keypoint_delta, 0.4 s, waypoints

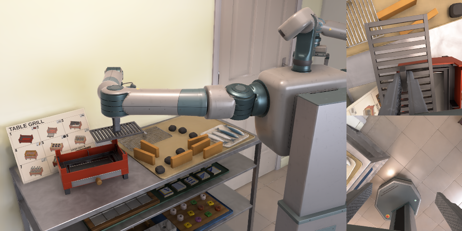R 660 503 1597, 0 100 0, 93 0 -36, 128. L -276 678 1424, -5 100 4, 48 5 -88, 12. Base. Camera 873, 0 40 92, 100 1 0

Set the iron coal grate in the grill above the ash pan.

R500500500 L422504402489500514502500494 B500500500
